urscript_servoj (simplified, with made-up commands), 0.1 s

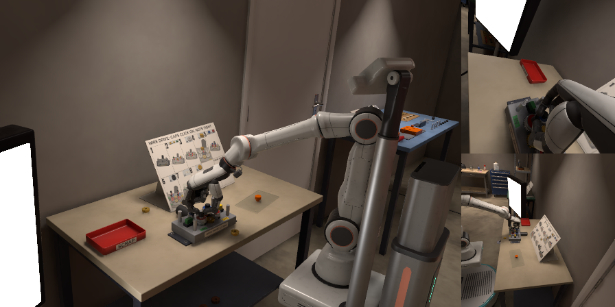R joints -14 -9 125 17 36 -48, 519 190 78, 0 3 -100, 83 56 2, 3, tips 24 49 155, 26 82 157, 9 64 90, -15 61 81, -31 59 73. Torso joints 355. Base. Camera -326 1218 794, 55 -77 -34, -80 -60 6
servoj([-0.2437, -0.1534, 2.1771, 0.3023, 0.6222, -0.8304])
rq_move(250)
set_thumb([0.024, 0.049, 0.155])
set_index([0.026, 0.082, 0.157])
set_middle([0.009, 0.064, 0.090])
set_ring([-0.015, 0.061, 0.081])
set_little([-0.031, 0.059, 0.073])
set_torso([0.355])
set_base([0.000, 0.000, 0.0000])

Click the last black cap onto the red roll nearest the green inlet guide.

servoj([-0.2430, -0.1489, 2.1875, 0.3182, 0.6065, -0.8399])
rq_move(255)
set_thumb([0.025, 0.054, 0.152])
set_index([0.027, 0.077, 0.155])
set_middle([0.009, 0.064, 0.091])
set_ring([-0.015, 0.061, 0.080])
set_little([-0.030, 0.059, 0.072])
